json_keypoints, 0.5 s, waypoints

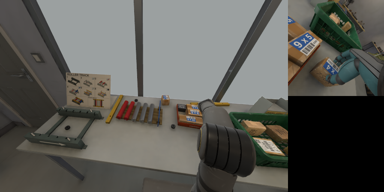R 407 -207 922, 0 0 -100, -26 -97 0, 36, tips 13 15 105, 18 63 105, 3 64 105. Base. Camera 26 169 1443, 80 10 -60, 12 -99 0
{"arm": {"points": [407.0, -206.3, 1041.6, 414.4, -179.6, 921.5, 399.9, -233.6, 921.6], "thumb": [12.9, 14.9, 104.6], "index": [18.1, 63.2, 105.2], "middle": [3.3, 63.7, 105.2]}, "base": [0.0, 0.0, 0.000]}

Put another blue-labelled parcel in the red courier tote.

{"arm": {"points": [407.9, -206.9, 1072.4, 413.5, -187.1, 952.4, 402.7, -227.3, 952.5], "thumb": [12.9, 25.4, 103.2], "index": [17.9, 55.3, 104.1], "middle": [3.3, 58.9, 104.2]}, "base": [0.2, 0.4, 0.000]}
